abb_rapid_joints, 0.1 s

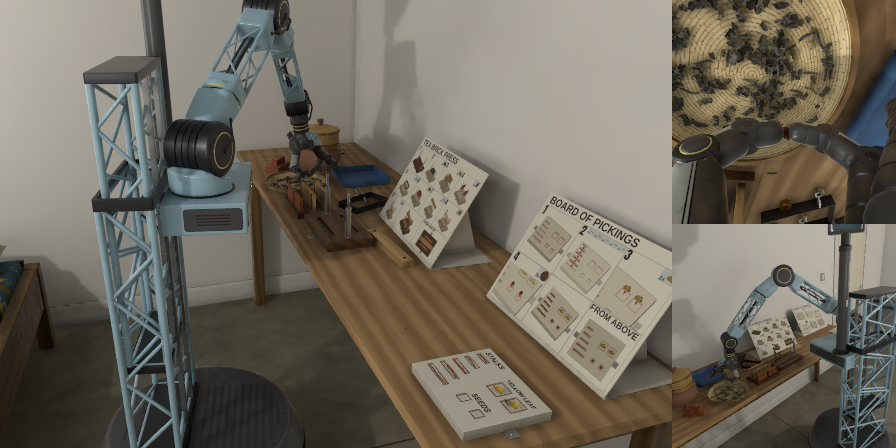R joints -64 49 6 91 -21 33 58, 370 710 831, 16 9 -98, 87 46 19, 5, tips 0 -13 158, 30 111 167, 0 15 160, -30 113 167. Torso joints 491. Base. Camera 249 -1472 1520, 9 92 -38, 100 -10 1
MoveAbsJ [-64.4,48.8,6.5,91.2,-21.4,33.5,57.6], vmax, fine, tool0;
g_MoveTo 5.0;
Set_thumb [0.0,-12.8,158.2];
Set_index [30.3,111.2,167.4];
Set_middle [0.0,15.5,160.3];
Set_ring [-30.3,112.8,166.9];
Set_torso [490.5];
Set_base [0.0,0.0,0.0];

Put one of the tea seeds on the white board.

MoveAbsJ [-64.2,48.7,6.4,91.3,-21.4,33.5,57.3], vmax, fine, tool0;
g_MoveTo 0.0;
Set_thumb [0.0,-11.0,157.6];
Set_index [30.3,111.8,167.0];
Set_middle [0.0,12.4,159.3];
Set_ring [-30.3,116.7,163.8];
